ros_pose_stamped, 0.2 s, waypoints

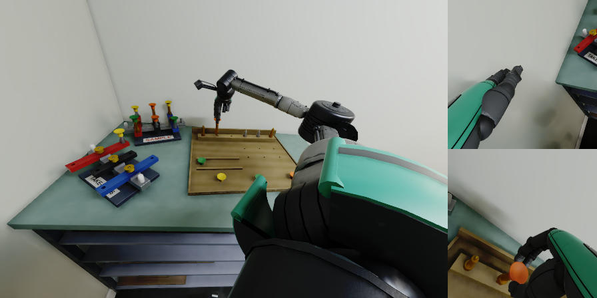R 495 -624 998, 2 -2 -100, 62 -78 2, 27, tips 15 25 125, 24 67 125, 7 68 125, -10 40 58, -21 40 53. L 392 125 1191, 0 1 -100, -100 0 0, 29, tips 55 -104 74, 27 -143 97, 4 -154 102, -18 -145 97, -39 -121 88. Base. Head -55 31. Camera 111 -74 1303, 41 -70 -58, -81 -57 11
right_pose: {position: {x: 0.4948, y: -0.6236, z: 0.9978}, orientation: {x: 0.945, y: 0.328, z: 0.006, w: 0.010}}
right_gripper: {position: 0.0273}
right_thumb: {thumb_x: 0.0153, thumb_y: 0.0249, thumb_z: 0.1246}
right_index: {index_x: 0.0242, index_y: 0.0667, index_z: 0.1254}
right_middle: {middle_x: 0.0065, middle_y: 0.0677, middle_z: 0.1254}
right_ring: {ring_x: -0.0097, ring_y: 0.0404, ring_z: 0.0583}
right_little: {little_x: -0.0214, little_y: 0.0401, little_z: 0.0526}
left_pose: {position: {x: 0.3916, y: 0.1248, z: 1.1909}, orientation: {x: -0.708, y: 0.706, z: 0.003, w: 0.004}}
left_gripper: {position: 0.0294}
left_thumb: {thumb_x: 0.0553, thumb_y: -0.1040, thumb_z: 0.0740}
left_index: {index_x: 0.0269, index_y: -0.1434, index_z: 0.0969}
left_middle: {middle_x: 0.0043, middle_y: -0.1535, middle_z: 0.1019}
left_ring: {ring_x: -0.0176, ring_y: -0.1450, ring_z: 0.0972}
left_little: {little_x: -0.0393, little_y: -0.1209, little_z: 0.0879}
base: {forward: 0.0000, left: 0.0000, turn_left: 0.000}
head: {pan: -0.961, tilt: 0.550}

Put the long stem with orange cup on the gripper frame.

right_pose: {position: {x: 0.5098, y: -0.5721, z: 1.0122}, orientation: {x: 0.944, y: 0.329, z: 0.005, w: 0.011}}
right_gripper: {position: 0.0124}
right_thumb: {thumb_x: 0.0160, thumb_y: 0.0342, thumb_z: 0.1227}
right_index: {index_x: 0.0229, index_y: 0.0628, index_z: 0.1245}
right_middle: {middle_x: 0.0063, middle_y: 0.0621, middle_z: 0.1239}
right_ring: {ring_x: -0.0097, ring_y: 0.0413, ring_z: 0.0567}
right_little: {little_x: -0.0212, little_y: 0.0407, little_z: 0.0519}
left_pose: {position: {x: 0.3915, y: 0.1256, z: 1.1907}, orientation: {x: -0.708, y: 0.706, z: 0.003, w: 0.004}}
left_gripper: {position: 0.0295}
left_thumb: {thumb_x: 0.0554, thumb_y: -0.1040, thumb_z: 0.0740}
left_index: {index_x: 0.0266, index_y: -0.1427, index_z: 0.0975}
left_middle: {middle_x: 0.0043, middle_y: -0.1527, middle_z: 0.1027}
left_ring: {ring_x: -0.0176, ring_y: -0.1447, ring_z: 0.0969}
left_little: {little_x: -0.0395, little_y: -0.1212, little_z: 0.0871}
base: {forward: 0.0002, left: -0.0001, turn_left: 0.000}
